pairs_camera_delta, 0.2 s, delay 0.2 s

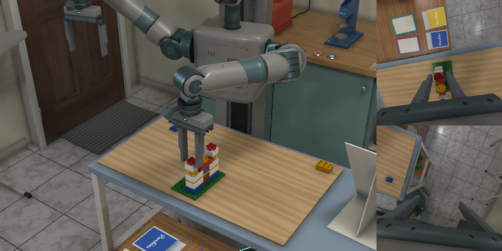R -370 -280 1910, 3 85 52, -91 -18 36, 128. L 10 102 1530, 3 86 52, -78 -30 55, 44. Base. Camera 1009, -3 -85 -52

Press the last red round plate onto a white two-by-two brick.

R: position x=+0 y=-1 z=+0 | L: position x=+0 y=-13 z=-8 rotation rx=+0.0 ry=-0.1 rz=+0.1 grip=-7 | base forward=+0 left=+0 turn_left=+0.0
